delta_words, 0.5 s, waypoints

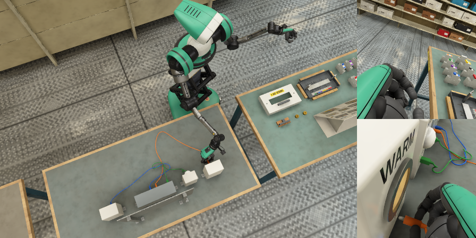R 192 1917 427, 14 91 -39, -94 0 -35, 1, tips 18 34 106, 19 57 108, 6 45 64, -10 42 57, -22 41 51. L 850 1694 1294, 58 57 -57, -71 2 -70, 6, tips 18 -32 106, 18 -62 108, 6 -43 74, -10 -40 66, -22 -39 60. Base. Camera 1948, -1 93 37, 100 1 0

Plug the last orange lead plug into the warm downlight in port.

R right 2 near 4 cw 2 close 1t500503499i500497499m500500501r500500500l501500500 L right 0 open 1t500500500i501499500m500500499r500500500l500499499 B500500501
